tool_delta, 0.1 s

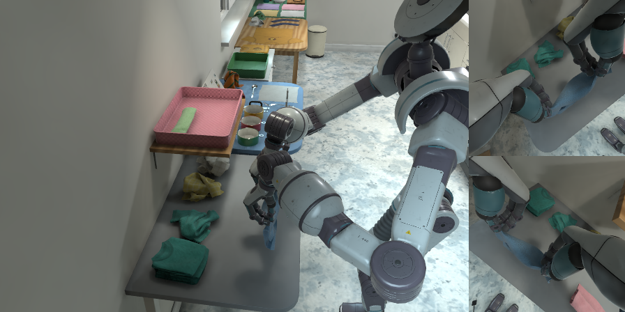R 130 932 1173, 40 92 -6, -92 40 -4, 0, tips 22 46 154, 30 67 156, 6 63 155. L 107 935 1016, 40 91 -6, 87 -40 -30, 0, tips 21 -54 153, 30 -71 154, 6 -63 154. Base. Camera 1892, -1 56 83, 100 1 0

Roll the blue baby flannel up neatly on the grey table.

R500500500t500512496i499492496m500497498 L500500500t501495498i500505498m500501499 B500500500
